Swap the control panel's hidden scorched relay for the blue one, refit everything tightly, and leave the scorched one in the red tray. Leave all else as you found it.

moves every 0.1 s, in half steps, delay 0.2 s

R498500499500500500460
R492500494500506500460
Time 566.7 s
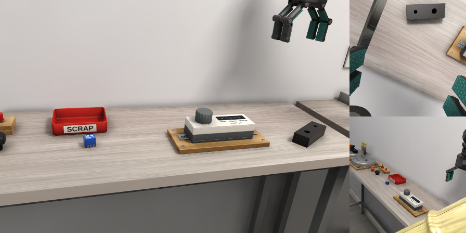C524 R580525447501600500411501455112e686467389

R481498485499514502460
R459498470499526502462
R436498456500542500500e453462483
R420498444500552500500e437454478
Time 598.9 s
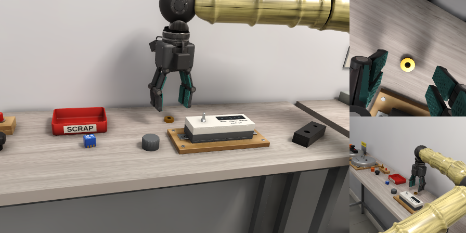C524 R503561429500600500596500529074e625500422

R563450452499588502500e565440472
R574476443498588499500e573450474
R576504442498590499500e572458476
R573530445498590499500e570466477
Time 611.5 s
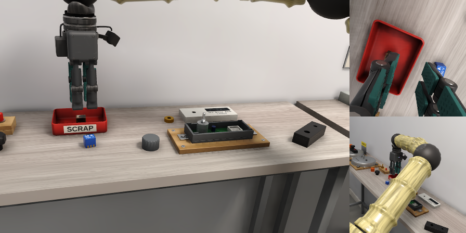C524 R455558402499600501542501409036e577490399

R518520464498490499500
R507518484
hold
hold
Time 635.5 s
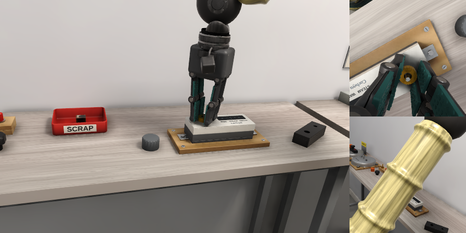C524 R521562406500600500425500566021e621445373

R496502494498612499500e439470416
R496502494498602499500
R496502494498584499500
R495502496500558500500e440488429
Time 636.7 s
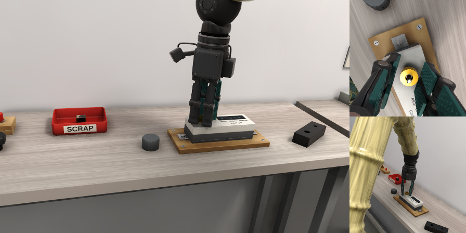C524 R520563405500600500535500594036e601437346

R504496502500460500500
R503496503500432500500
R503498503500410500500e557514574
R502498501500396500500
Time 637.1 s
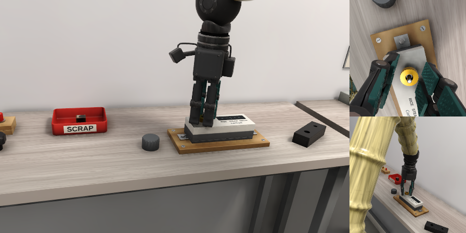C524 R521562405500600500514500599036e606437352

R502500501500390500500e561530584
R500500500500390500500e558536585
R499500502502390501500e554540584
R500500500502390501500
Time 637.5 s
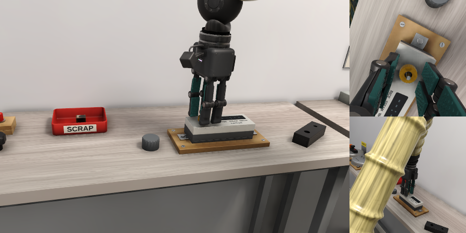C524 R521562406500600500438500579036e620443370

R501500498500392500500e543548574
R500500500500392500500e541554575
R499502502500390500500
R500500500500390500500e530554564
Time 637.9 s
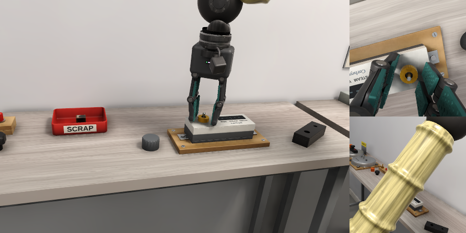C524 R521562406500600500400500506036e630454387

R499500497501390498500e529558563
R500502500502390501500
R500502500500392500500e521554551
R501500498500392500500
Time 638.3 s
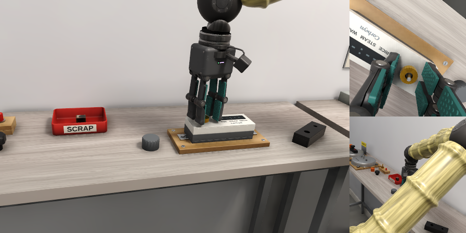C524 R521562406500600500430500429036e636466400

R500500500500390500500e513554543
R500500500501390498500
R500500500500390500500e510552537
R498500499500390500500
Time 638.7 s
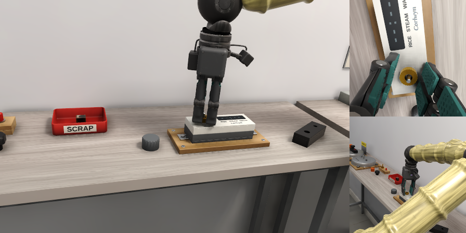C524 R521562406500600500506500400036e639477409

R500502500502394501500e506548531
R500500500502396501500
R500500500500396500500e503544528
R500500500501394498500
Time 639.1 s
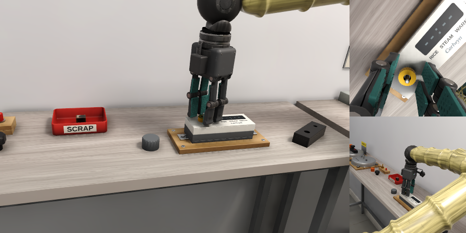C524 R521562406500600500578500437036e641487416

R500502500501394498500e501542522
R501500498500396500500
R500502500500396500500e500542520
R500500500500396500500
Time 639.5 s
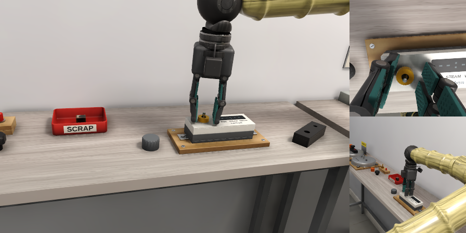C524 R521562406500600500599500513036e641497421

R498500499500396500500e496540518
R498498499500396500500
R500502500501410498500e496532514
R500500500500430500500
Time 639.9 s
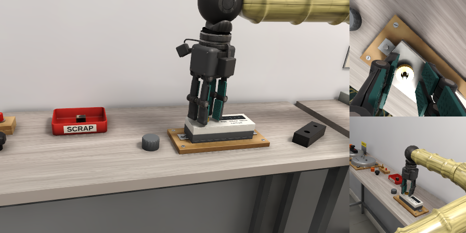C524 R521562406500600500559500581036e641505425

R501500498500458500500
R501500498
R499500497500498500500
hold
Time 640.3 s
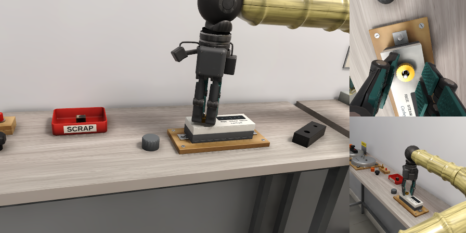C524 R521562406500600500519500598036e641508426

R500500500500500500464
hold
hold
hold
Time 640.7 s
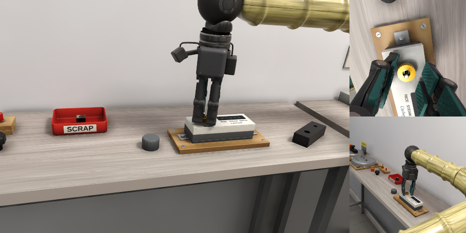C524 R521562406500600500518500598029e640508426

R503500503500504500500
R502500505500526500500
R502500505500554500500e503482493
R502500505501580498500e501480492
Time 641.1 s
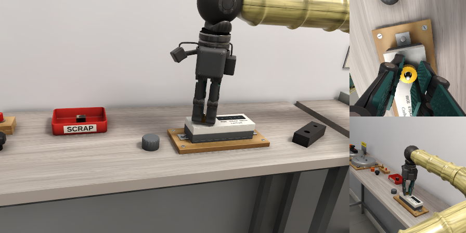C524 R520562405500600500522500598021e641507426

R502500505501598498500
R504500506500606500500e507462484
R504500506501608498500e505464485
R504500506501606498500
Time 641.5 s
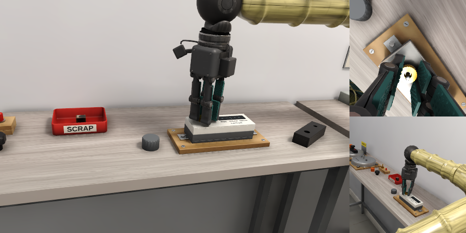C524 R520562405500600499575501566021e641501423

R504500506501606498500e501458478
R504500506501608498500
R504500506501608498500e500456476
R504500506502608496500e497458477
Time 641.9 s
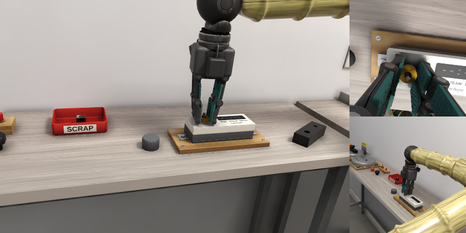C524 R520562405499600499600501491021e641492419

R505500504502606496500
R505500504501606498500e496452470
R505500504501608498500
R505500504499608497500e491452467
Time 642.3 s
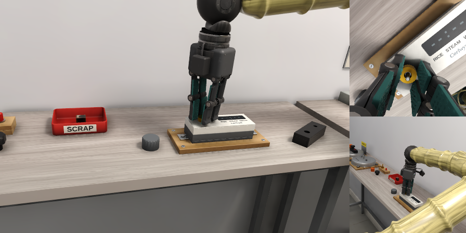C524 R520562405499600499563500422021e641483414

R505500504499610497500
R505500504499612497500e486448458
R505500502499612497500
R504498502497612497500e481448454
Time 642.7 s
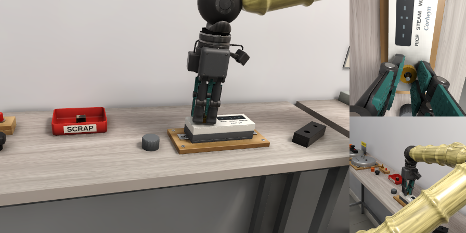C524 R520562405499600500485500401021e638472406

R504498502497612497500
R504498502499612497500e474446445
R504498502499612497500
R504498502498612499500e468444435
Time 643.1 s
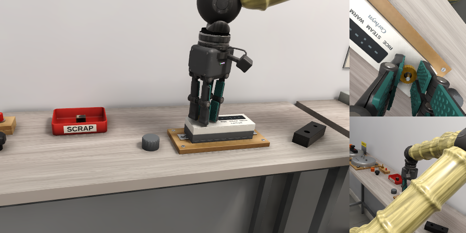C524 R520562406499600500416499446021e634460395

R503498499501612498500e465446432
R503498499501612498500
R502498501499612497500e454450422
R500498500499612497500
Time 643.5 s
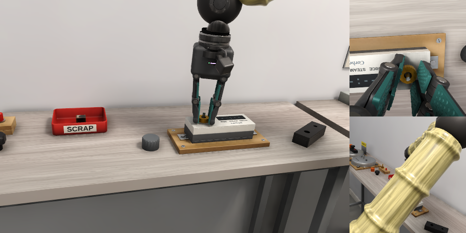C524 R521562406499600500404499527021e626449380

R500498500499610497500e444460415
R500498500499610497500e443466417
R500498500499612497500e437470415
R500498500499604497500
